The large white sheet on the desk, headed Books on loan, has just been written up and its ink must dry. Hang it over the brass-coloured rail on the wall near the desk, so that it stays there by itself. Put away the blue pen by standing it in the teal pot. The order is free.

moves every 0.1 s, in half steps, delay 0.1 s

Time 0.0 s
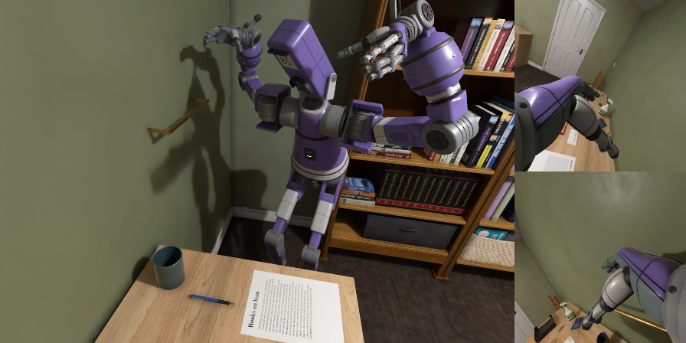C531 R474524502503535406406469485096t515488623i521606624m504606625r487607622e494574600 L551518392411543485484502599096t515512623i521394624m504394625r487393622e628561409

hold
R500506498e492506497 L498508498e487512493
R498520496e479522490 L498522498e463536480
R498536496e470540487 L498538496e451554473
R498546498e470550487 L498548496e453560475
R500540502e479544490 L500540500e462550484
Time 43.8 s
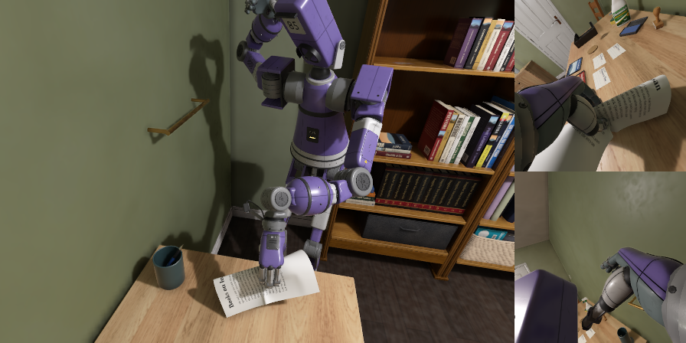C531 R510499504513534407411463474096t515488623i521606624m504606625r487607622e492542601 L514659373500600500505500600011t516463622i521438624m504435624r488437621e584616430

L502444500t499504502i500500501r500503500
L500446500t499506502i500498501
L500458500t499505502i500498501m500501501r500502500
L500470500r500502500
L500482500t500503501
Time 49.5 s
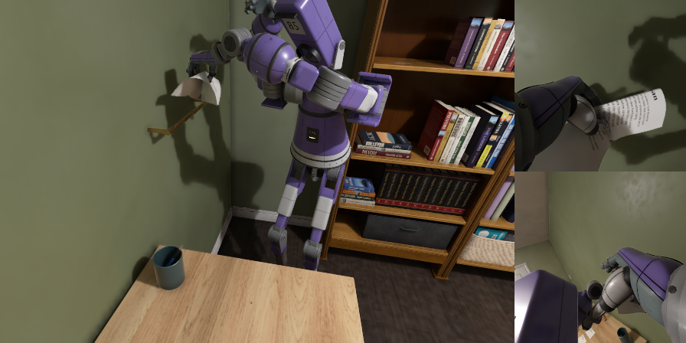C531 R510499504513534407411463474096t515488623i521606624m504606625r487607622e492542601 L456553486475591532585536462014t515468624i521439625m504438625r488443621e551542430

hold
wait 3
L496508500
L492518501500498498500e496494504
L484530502500498496500e499486508
L480538504500498496500e489490513
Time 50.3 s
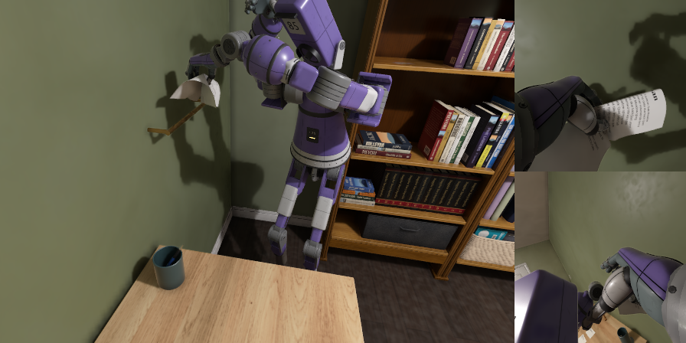C531 R510499504513534407411463474096t515488623i521606624m504606625r487607622e492542601 L455555486476592532586536462014t515468624i521439625m504438625r488443621e551542431

L478546504499498494500e486496516
L478546504499498494500e486500516
L478544502500498496500e486500516
L480546504499498494500i500499500e486506516
L482546502499496494500t500502501i500497501m500498501r500497500
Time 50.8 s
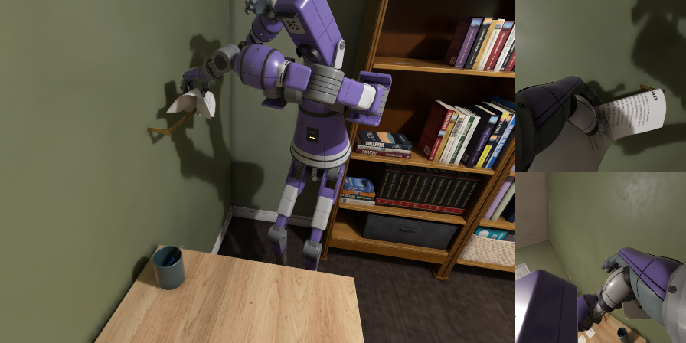C531 R510499504513534407411463474096t515488623i521606624m504606625r487607622e492542601 L449568487480593531588531464014t515468624i521439625m504438625r488443621e548541435

L484544504500494496500t500505501i500495501m500495500r500492500
L486538502500492496500t500507500i500494500m500494500r500490500
L488534503502492496500i500495500m500495500r500491500
L490534503500494496500t500503500
L490532503498494498500
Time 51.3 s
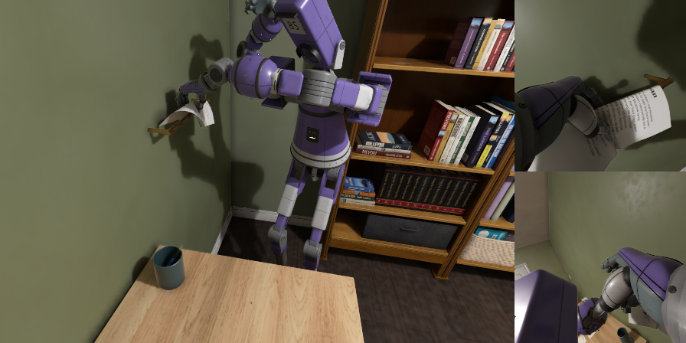C531 R510499504513534407411463474096t515488623i521606624m504606625r487607622e492542601 L446577488482594530591528468027t515474624i521432625m504432625r488433621e545544437

L490528501498492498500
L492528501498492498500
L494528501496494498500
L494526503496494498500e493514505
L494524503498494498500
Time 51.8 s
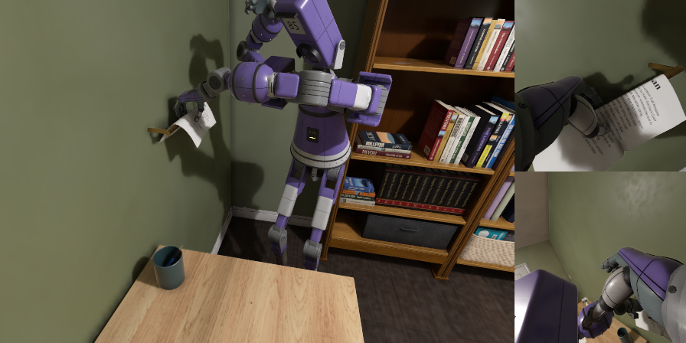C531 R510499504513534407411463474096t515488623i521606624m504606625r487607622e492542601 L443586488482595527593525474029t515475625i521431625m504431625r488431621e543545439

L494524501498494498500
L494522501498496498500e494512505
L496516502498496498500e496514502
L498510500e496508502
hold
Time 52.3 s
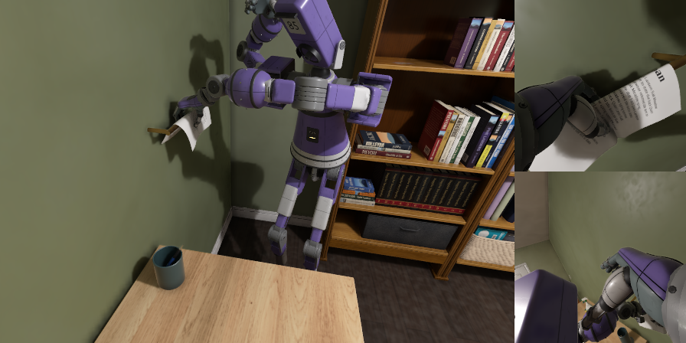C531 R510499504513534407411463474096t515488623i521606624m504606625r487607622e492542601 L442592489483595524595523478029t515475625i521431625m504431625r488431621e541549440

hold
hold
L500500500t500496500i500502500m500503500r500503500
Lt500494500i500505500m500505500r500505500
Lt500494500m500506500
Lt500495500i500505500m500506500r500505500
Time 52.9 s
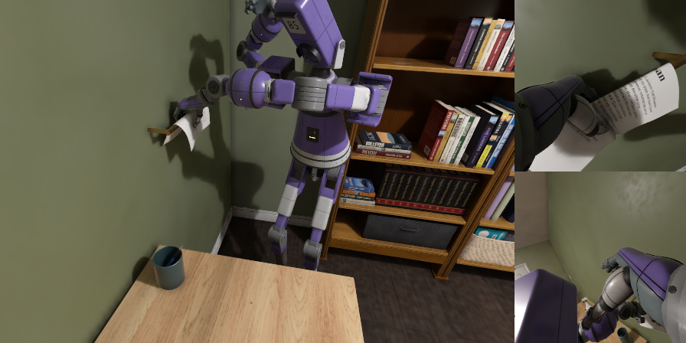C531 R510499504513534407411463474096t515488623i521606624m504606625r487607622e492542601 L442592489483596524595523478024t515472625i521433625m504434626r488433622e541549441

Lt500495500i500505500m500506500r500505500
Lt500495500i500505500m500506500r500505500
Lt500495500i500505500m500506500r500505500
Lt500495500i500505500m500506500r500505500
Lt500495500i500505500m500506500r500505500
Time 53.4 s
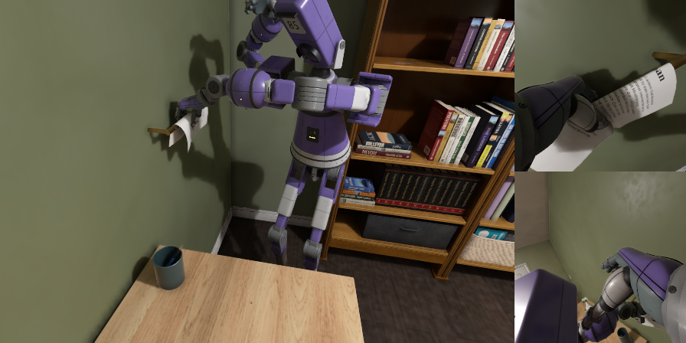C531 R510499504513534407411463474096t515488623i521606624m504606625r487607622e492542601 L442592489483596524595523478008t515465625i521441625m504443626r488441622e541549441

Lt500495500i500505500m500506500r500505500
Lt500494500i500506500m500506500r500505500
Lt500493499i500506499m500506499r500505500
Lt500492499i500507498r500505500
Lt500493498i499505499m501504498r500504500
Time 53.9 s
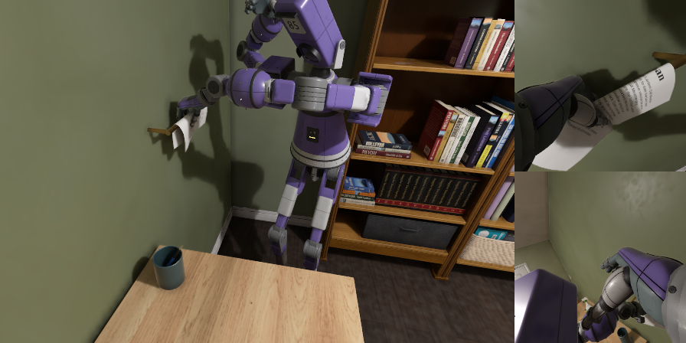C531 R510499504513534407411463474096t515488623i521606624m504606625r487607622e492542601 L442592489483596524595523478000t515461626i521447626m503450627r487449622e541549441

Lt501487495i499508497m501506497
Lt501482493i499512496m501507496
Lt501481493i499512495m501508496
hold
hold
